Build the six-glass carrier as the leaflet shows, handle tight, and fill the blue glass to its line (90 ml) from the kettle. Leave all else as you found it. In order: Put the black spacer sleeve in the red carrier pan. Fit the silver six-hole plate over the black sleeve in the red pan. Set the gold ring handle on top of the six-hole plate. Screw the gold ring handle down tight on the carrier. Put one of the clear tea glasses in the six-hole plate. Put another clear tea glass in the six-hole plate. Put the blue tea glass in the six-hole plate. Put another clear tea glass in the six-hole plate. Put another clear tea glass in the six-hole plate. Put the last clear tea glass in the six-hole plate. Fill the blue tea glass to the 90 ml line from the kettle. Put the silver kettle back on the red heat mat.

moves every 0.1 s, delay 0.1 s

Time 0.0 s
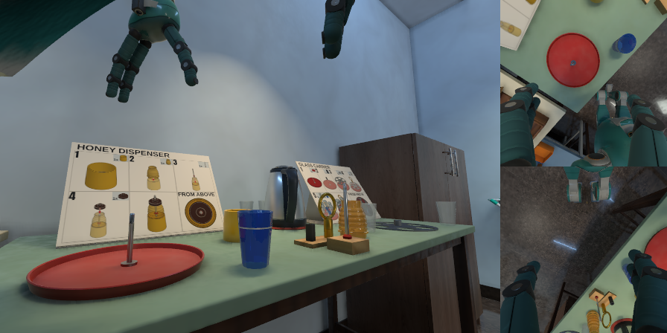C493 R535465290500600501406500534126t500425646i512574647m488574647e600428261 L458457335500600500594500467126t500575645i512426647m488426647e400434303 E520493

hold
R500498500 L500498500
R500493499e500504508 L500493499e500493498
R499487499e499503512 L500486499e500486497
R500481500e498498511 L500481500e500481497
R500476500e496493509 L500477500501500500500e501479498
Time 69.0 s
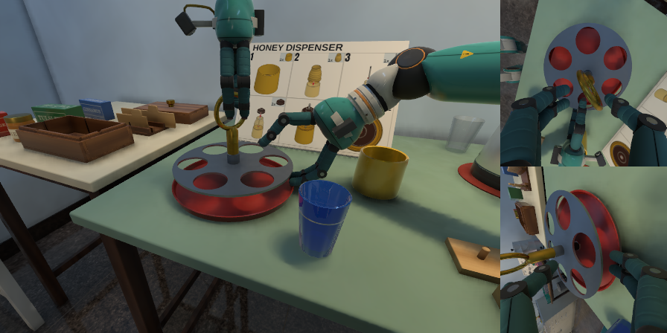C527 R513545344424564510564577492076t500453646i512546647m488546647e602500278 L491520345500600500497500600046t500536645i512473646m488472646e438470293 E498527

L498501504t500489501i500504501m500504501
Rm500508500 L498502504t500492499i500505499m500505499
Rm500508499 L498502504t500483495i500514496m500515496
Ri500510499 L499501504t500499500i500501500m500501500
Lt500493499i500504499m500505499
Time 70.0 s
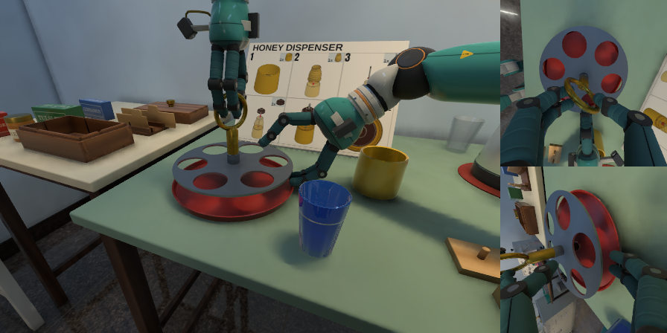C527 R513545344424564510564577492076t500453646i512546647m488546647e602500278 L490521346500600500531500595029t500524645i512478646m488478646e438470293 E498527

L499501499500543500500
L498500499500543500500i500499501
L498500500500543500500
L498501500500543500500
L497501500500544499500
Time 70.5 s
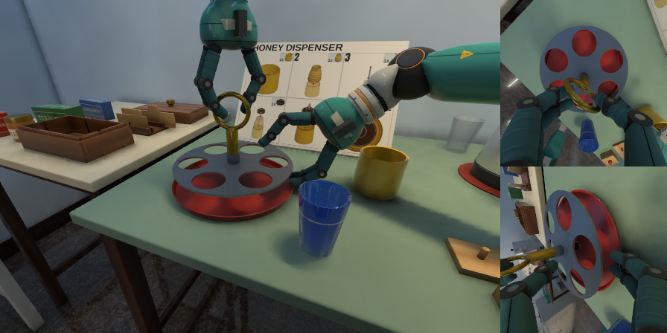C527 R513545344424564510564577492076t500453646i512546646m488546647e602500278 L489521345500600500593500536030t500524646i512477647m488477646e437469293 E498527

L497501501500543499500
L497501501500543500500
L498500502500544500500
L498501502500544500500t500498499
L498501502500544500500
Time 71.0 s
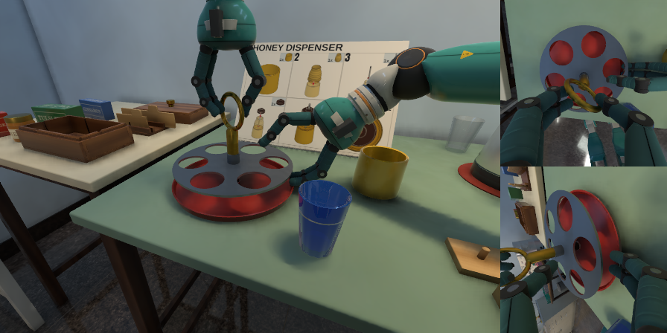C527 R513545344424564510564577492076t500453646i512546646m488546647e602500278 L488521345500600500591500458031t500526646i512477647m488477646e436468293 E498527

L498500502500545500500t500497499
L498500502500536500500
Ri500510500 L499501501500519500500t500496499
hold
Rm500508499 Li500501499
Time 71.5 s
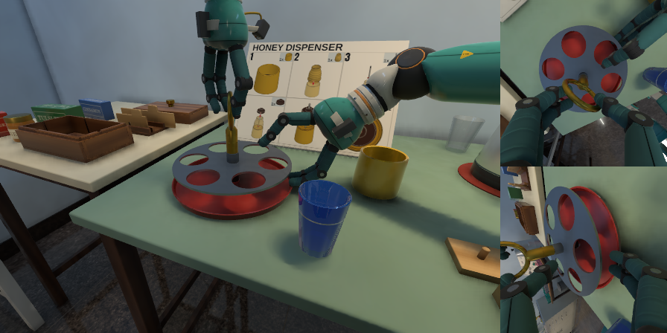C527 R513545343424564510564577492076t500453646i512546646m488546647e602500278 L487521346500600500557501418031t500524645i512475647m488477646e436467293 E498527

hold
Lt500498500i500502499 E491500
E468497
L499500499i500503499 E435492
Rm500508500 E403488
Li500504499 E384486
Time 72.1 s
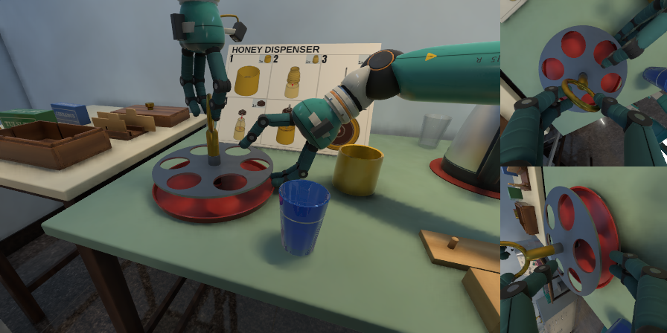C526 R493546344423564497564577502076t500453646i512546647m488546646e592500294 L468521343500600500570500428030t500524646i512475647m488477646e425467282 E488526

E382486
Li500505499 E399488
Ri500511500 E432491
hold
Lt500499499i500506499
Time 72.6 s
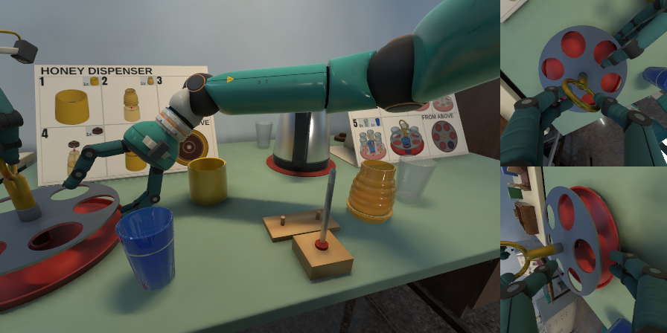C522 R436547326435564460555577533076t500453646i512546647m488546646e546502331 L414523312500600500596500472030t500524646i512475647m488477646e407469238 E459522

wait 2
Rm500507501 Li500506499
Li500506499
Li500507499
R502502502i500511499m500507500 L501500498500496499500t500498500
R504495503 L502498498500486499500
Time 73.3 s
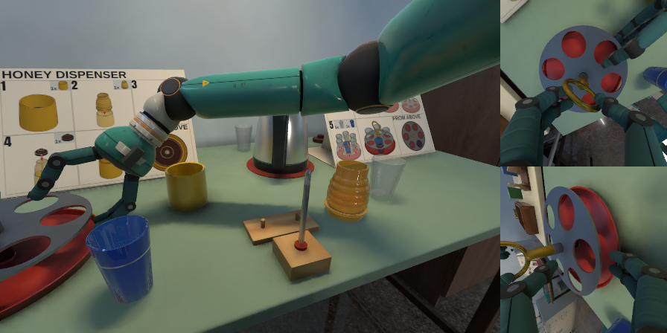C522 R431547322437564457553577536076t500453646i512546647m488546647e540502333 L409523307499600500597501477031t500525645i512476647m488477646e406469233 E456522

R512491508 L502493498499477500500
R521489513i500504500m500501500 L503485499499470500500
R527483506i500494500m500495500 L503479500500466500500i500498500
R528477493i500491501m500494500e531482507 L502476500500465500500t500501500i500496501e501492502
R528471481i500492500 L494475502502470500500i500495501
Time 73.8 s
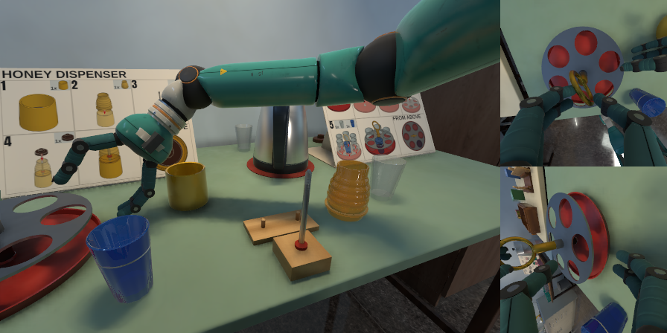C522 R440540325437564457553577536081t500453646i512552646m488550647e552496336 L410516307500600500595500530026t500523645i512481646m488477646e406466233 E456522

R528468474 L484478503504477502500
R527465472 L470479506508487504500i500498500
R527467472 L459485508512497506500
R525470475 L452488509513502507500
R521474478 L450488509513504508500
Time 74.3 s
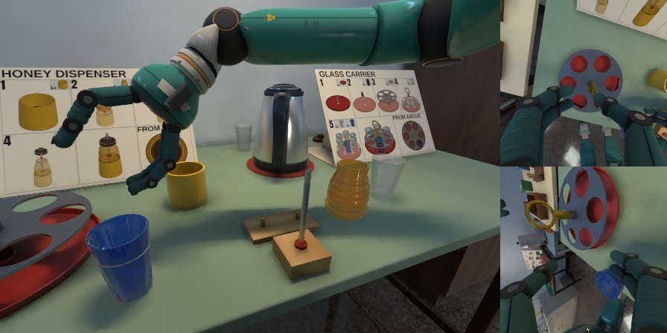C522 R456522312436564458553576536077t500453646i512547646m488547647e569482337 L396504310492599514584499555030t500524645i512477647m488477646e402461228 E456522

R513483486 L450487509514503508500
R505494495 L451488509514503508500
L455489508512503507500
L461490507511502507500
L474493505507501505500
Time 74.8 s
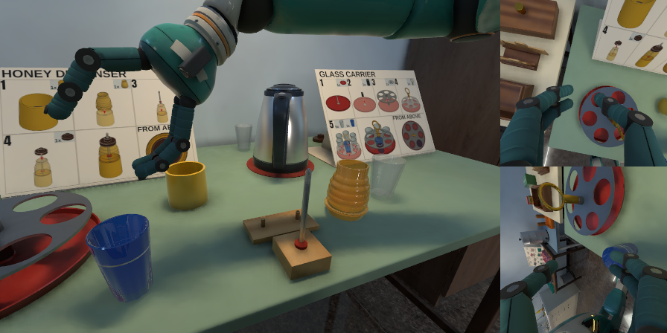C522 R460516307437564457553577536077t500453646i512547646m488547647e572478336 L370497315480591537587499549030t500524645i512477647m488477646e397460222 E456522

L490498502503501502500
hold
L500501500
hold
B501499496
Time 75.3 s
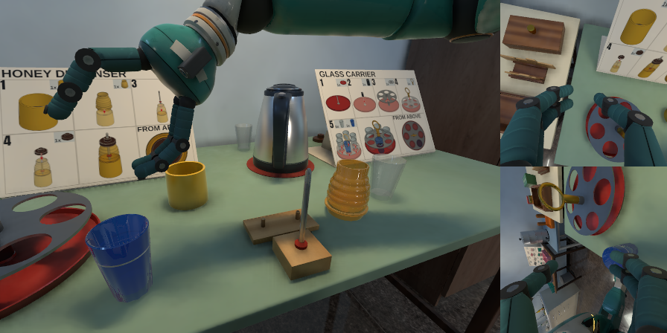C522 R460516307437564457553577536077t500453646i512547646m488547647e572478336 L365496316478588542588499548030t500524645i512477647m488477646e397460221 E456522

B503498488
B506496477
B509494466
B511493456
B513491447
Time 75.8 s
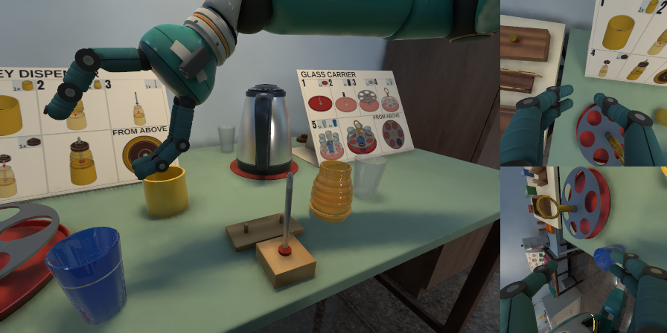C522 R460516307437564457553577536077t500453646i512547646m488547647e570478337 L365496316478588542588499548030t500524645i512477647m488477646e397460218 E456522

B515489439
B517488432
B518488427
B518487424
B518486423
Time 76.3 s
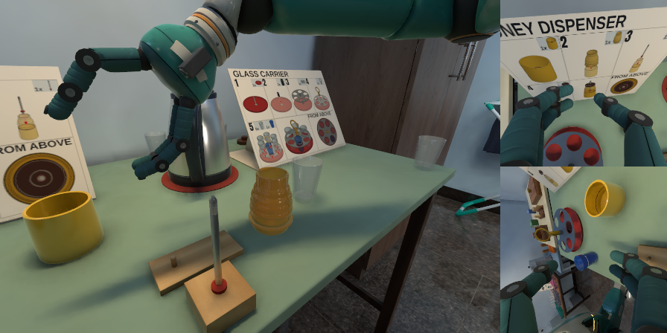C522 R460516307437564457553577536077t500453646i512547646m488547647e569478336 L365496316478588541588499548030t500524645i512477647m488477646e397460216 E456522

B519486422
B519486423
B518487425
B517488430
B516489436
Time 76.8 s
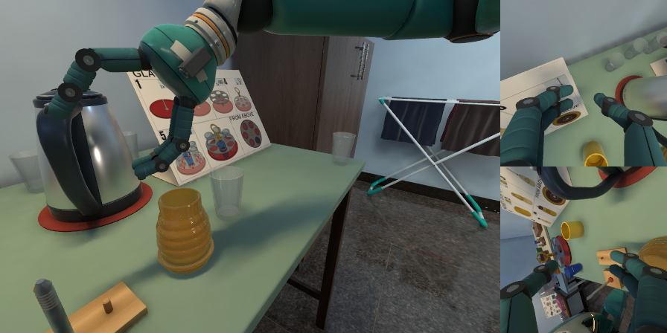C522 R460516307437564457553577536077t500453646i512547646m488547647e569478336 L365496316478588541588499548030t500524645i512477647m488477646e397460217 E456522

B514490443
B512492452
B509494462
B507495472
B505497482
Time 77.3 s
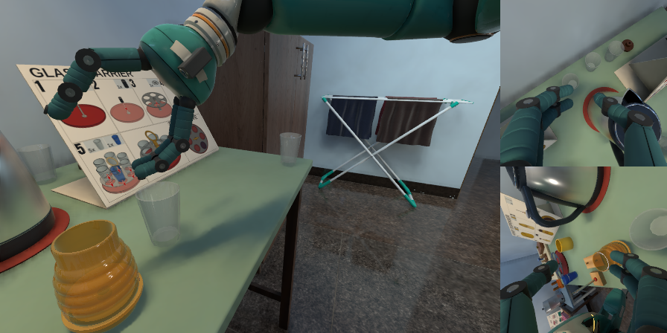C522 R460516307437564457553577536077t500453646i512547646m488547647e572478336 L365496316478588541587499548030t500524645i512477647m488477646e397460221 E456522

B502499492
hold
hold
hold
hold
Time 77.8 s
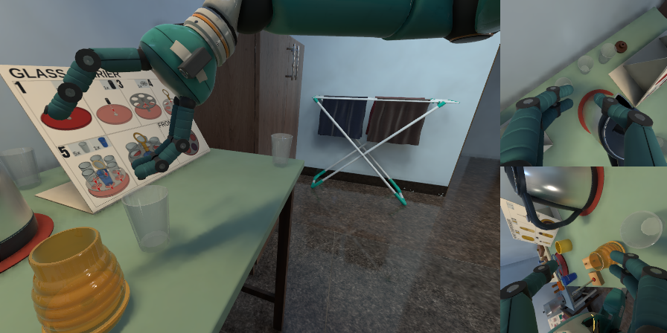C522 R460516307437564457553577536077t500453646i512547646m488547647e572478336 L365496316478588541588499548030t500524645i512477647m488477646e397460221 E456522

hold
hold
hold
R500502501504495501500t500497500i500502500m500502500 L488500498503497502500t500509500i500492500m500491500
R501504503509490502500 L475503497507494505500t500517500i500483500m500483500
R500505504511487502500 L469513496508493506500t500524500i500476500m500476500
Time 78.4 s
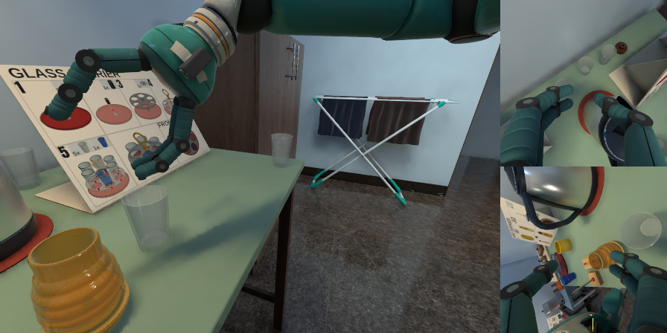C522 R460517307438565456550576542079t500451646i512547646m488547647e571479336 L361496315475586544586500551037t500528646i512474647m488473647e395461219 E456522

R500506504512486502500 L470524496508493506500t500519500i500480500m500481500
R501506504512486502500i500501500 L478537497507495504500
R501506504513486502500 L487546498505497502500
R501506504513486502500 L491550499503498502500
R501506503512486502500 L492549499502498502500
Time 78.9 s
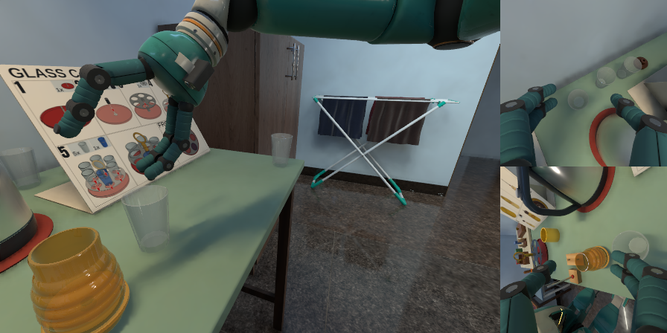C522 R461520309446572457535566567081t500450646i512548646m488548647e567480337 L350511314464579550581500559081t500550646i512451647m488452647e392471213 E456522

R501505503512486502500 L494543499502498502500
R500505504512486502500 L495534499
R500505504512486502500 L497520499
R501506503512486502500
R502506503512486502500
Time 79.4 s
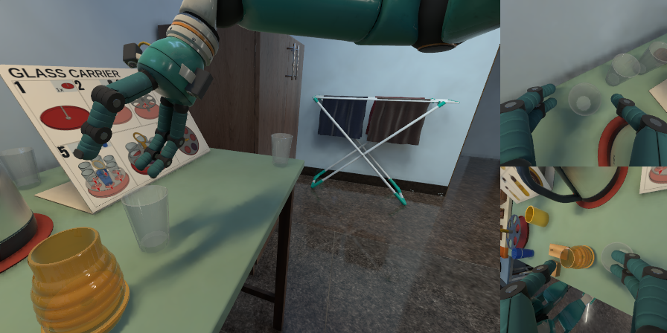C522 R461523311454580461511549587081t500450646i512549646m488548647e563481338 L346532313461577551580500560081t500550646i512451647m488452647e393481213 E456522

R501506503512486502500
R501506504512486502500
R501506504512486502500
R501506503512486502500
R501505503513486502500
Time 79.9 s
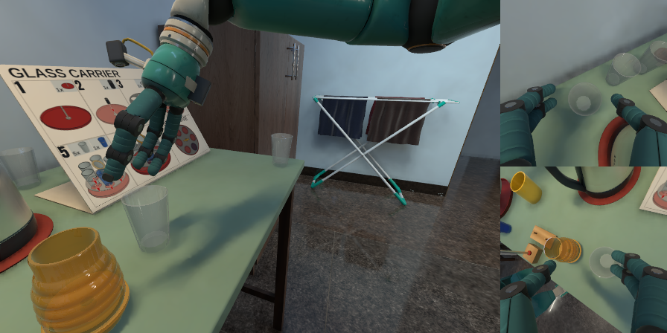C522 R462526314460586468485528595081t500450646i512549646m488548647e560481338 L346532313461577551580500560081t500550646i512451647m488452647e393481213 E456522

R501505503513486502500
R501506503512486502500
R501506503511487502500
R501505502509488502500
R500503501506493501500
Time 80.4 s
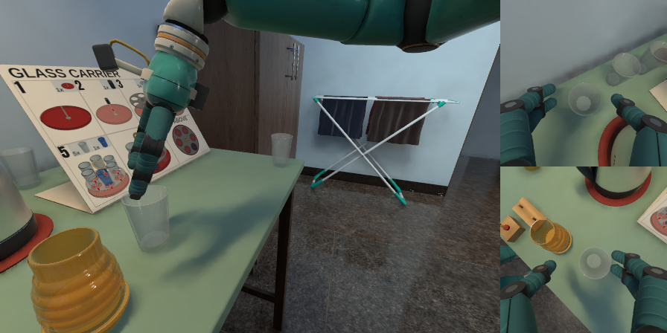C522 R463530316464591480457503590081t500450646i512549646m488548647e558481339 L346532313461577551580500560081t500550646i512451647m488452647e393481213 E456522

R500501501
hold
hold
hold
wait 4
R500506507 L503508499
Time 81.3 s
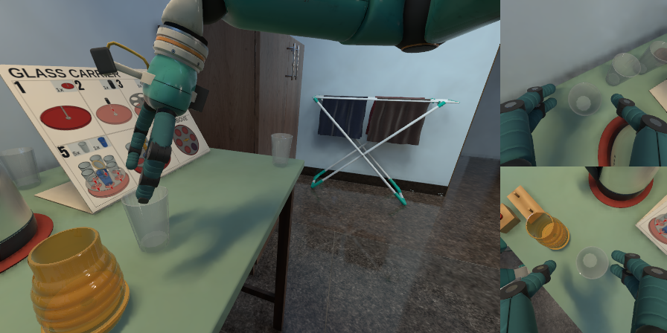C522 R463530316464591481454500589081t500450646i512549646m488548647e557481339 L346532313461577551580500560081t500550646i512451647m488452647e393481213 E456522

R500513513 L505516498
R499519510 L502520500
R497521503 L498518504
R496519499 L497516504
R497515499 L498512504
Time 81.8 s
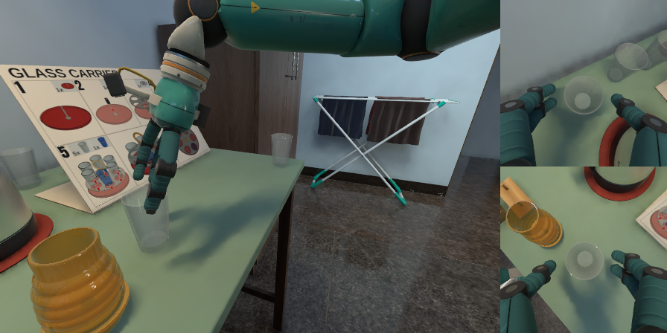C522 R462538320464591481454500589081t500450646i512549646m488548647e557484338 L347539314461577551580500560081t500550646i512451647m488452647e394485214 E456522

L498506502
R500502500
hold
Rt500504500i500496500m500497500 Lt500494500i500504500m500504500
Rt500505500i500495500m500496500 Li500505500m500505500
Ri500495500 Lm500505500
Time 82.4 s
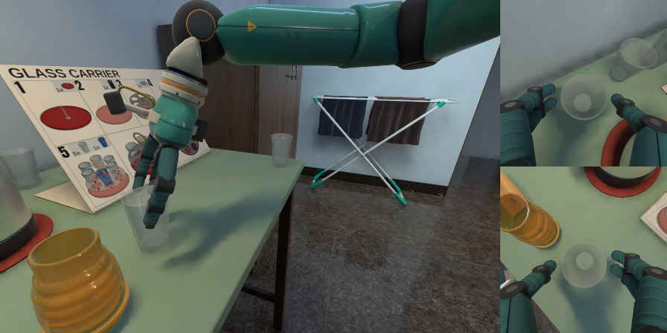C522 R461542320464591481454500589080t500450646i512548646m488548647e557487338 L346542315461577551580500560080t500549646i512451647m488452647e396486216 E456522

Ri500495500m500496500 Li500505500m500505500
Rt500502500i500495500m500495500 Li500505500m500505500
Ri500495500 Lt500499500i500505500m500505500
Rt500502500i500495500m500495500 Lt500496500i500505500m500505500
Rt500504500i500495500m500495500 Lt500495500i500505500m500505500
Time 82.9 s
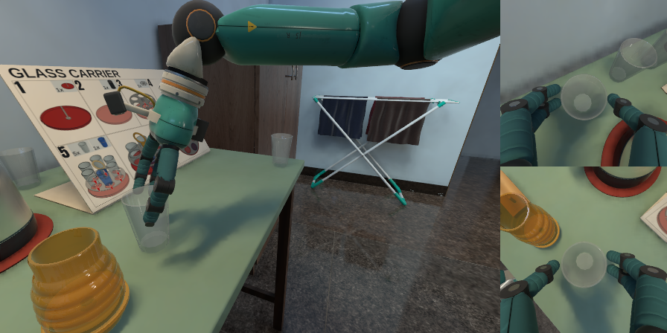C522 R462542319464591481454500589069t500455646i512541646m488542647e557487338 L346542315461577551580500560068t500544646i512459647m488460647e396486216 E456522

Rt500505500i500495500m500495500 Li500505500m500505500
Ri500495500m500495500 Lt500495500i500505500m500505500
Rt500505500i500495500m500495500 Lt500495500i500505500m500505500
Rt500505500i500499500m500495500 Lt500495500i500505500m500505500
Rt500505500i500501500m500495500 Lt500500499i500500499m500505500
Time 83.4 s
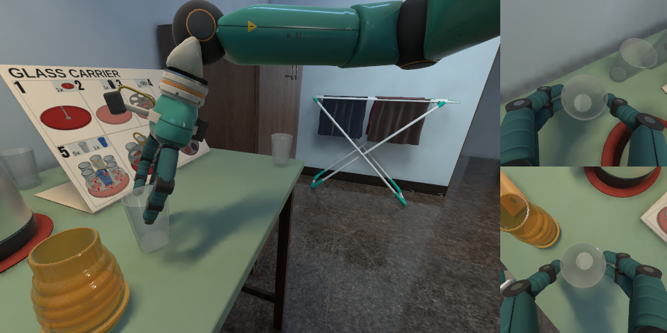C522 R462542320464591481454500589057t500461646i512535647m488535647e557487338 L346542315461577551580500560055t500538646i512465647m488466647e396486216 E456522

Rt500501500i500499500m500499500 Lt500497500i500502500m500501500
Rt500503499i500495499m500497499 Lt500493499i500505499m500503499
Rt500507499i500492499m500494499 Lt500489499i500507499m500505499
Rt500510498i500492499m500492498 Lt500490498i500507499m500506499
Lt500490498i500508499m500507499
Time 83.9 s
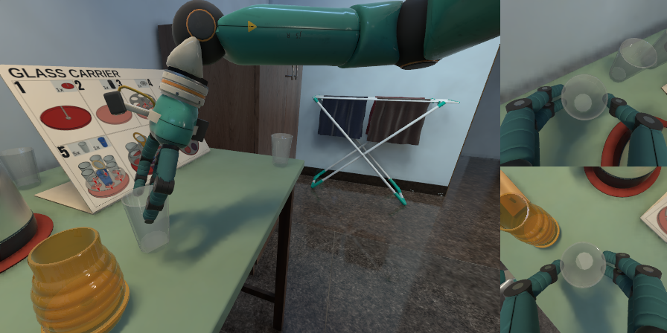C522 R462542320464591481454500589053t500463646i512534646m488533647e557487338 L346542315461577551580500560053t500536646i512465647m488467647e396486216 E456522

Ri500492499
Rm500493499
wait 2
E508501
E532502
E565503
E596505
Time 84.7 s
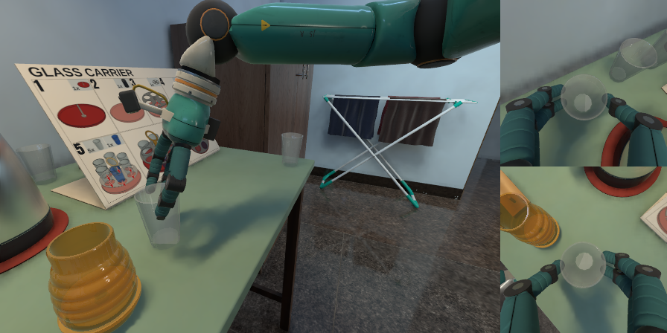C522 R468542322463591484460500592053t500463645i512534646m488533647e565486333 L353542325465577554584500555052t500536645i512465647m488467647e395486223 E460522

E615506
E617506
R500500500 E602505
E571503
hold
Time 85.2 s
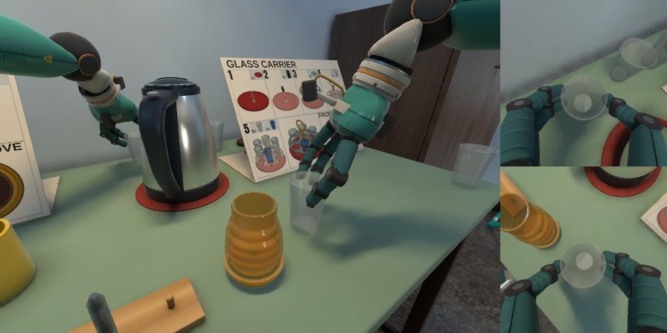C524 R526541323460591507516500599053t500463645i512534646m488533647e613486281 L431541388500577564600500500052t500536645i512465647m488467647e412485280 E493524

hold
hold
hold
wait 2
R500498500 L500498499
R500490499e501491501 L500488499
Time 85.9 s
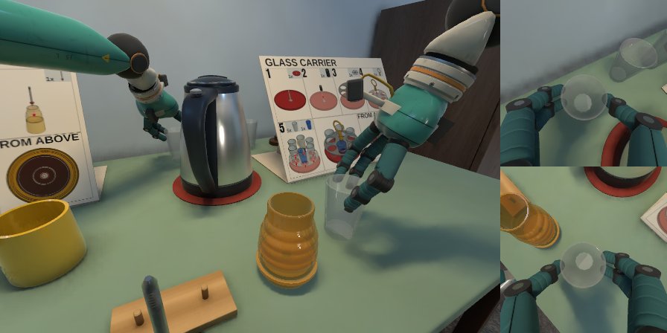C524 R535541320461591510525500597053t500463645i512534646m488533647e618486270 L446541394505577564600500492052t500536645i512465647m488467647e417485288 E498524

R500479498 L500476498
R500468493 L501463492
R501462486 L500458484
R501457482 L500452482
R501456481 L501451481
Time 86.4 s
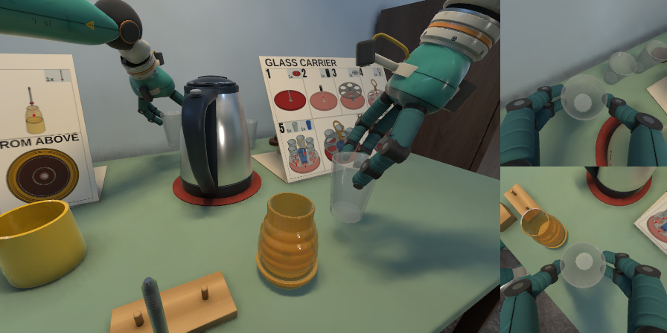C524 R535528317461591511525500597053t500463645i512534646m488533647e620478269 L446527390505577564600500492052t500536645i512465647m488467647e410478286 E498524

R501456482 L501451479
R501457482 L501453476
R501462483 L501460468
R501469487 L501470460
R500483493 L501486454
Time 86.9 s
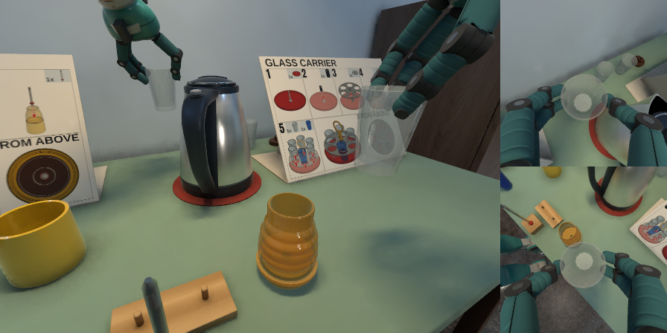C524 R536505307461591511525499597053t500463645i512534646m488533647e623467267 L447502377505576564600500492052t500536645i512465647m488467647e398466281 E498524

L502501450
R500500500 L502516451
L502524455
L501526463
L501523472
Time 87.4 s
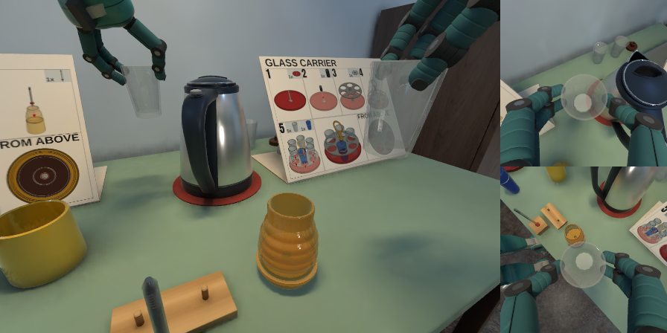C524 R536501305461591510525500597053t500463645i512534646m488533647e624465266 L449504351505576565600500492052t500536645i512465647m488467647e385465271 E498524

L501514485
hold
hold
hold
B500500503
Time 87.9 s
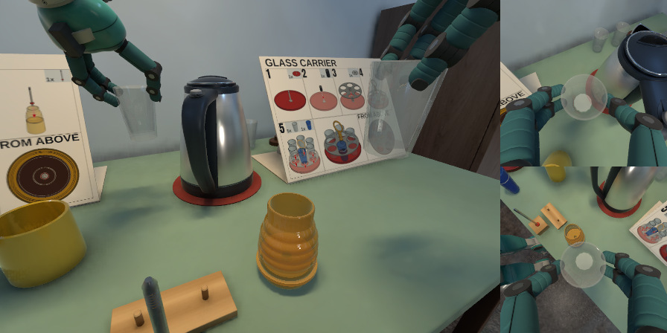C524 R536501305461591510525500597053t500463645i512534646m488533647e624465266 L449510344505576564600500492052t500536645i512465647m488467647e382468268 E498524

B500502511
B500504522
B500505533
B499507544
B499509553
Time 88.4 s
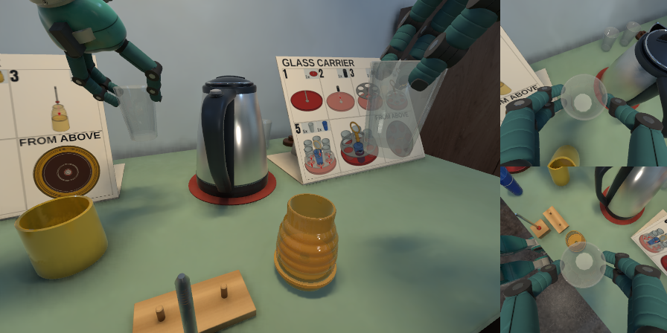C524 R536501305461591510525500597053t500463645i512534646m488533647e624465266 L449510344505577564600500492052t500536645i512465647m488467647e382468268 E498524

B499510561
B499510568
B499511573
B499512576
B499512578
